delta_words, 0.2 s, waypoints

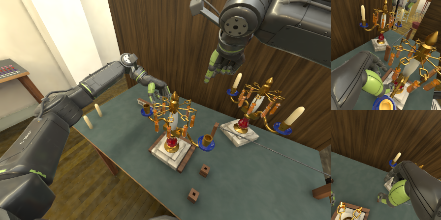R 154 200 390, -19 97 17, 67 0 75, 19, tips 15 23 124, 15 71 126, 6 43 74, -10 40 66, -22 39 59. L -15 339 410, 20 71 -67, -95 -2 -31, 19, tips 15 -23 124, 15 -71 125, 7 -43 74, -10 -41 65, -22 -40 58. Base. Head 12 42. Camera 570, 0 67 74, 100 0 0

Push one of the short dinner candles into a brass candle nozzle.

R right 0 close 1t500500500i500500500m500500500r500500499l500500499 L left 8 up 12 away 27 tipaway 0 close 1t500501500i500500500m499500500r500500501l500500502 B500500500
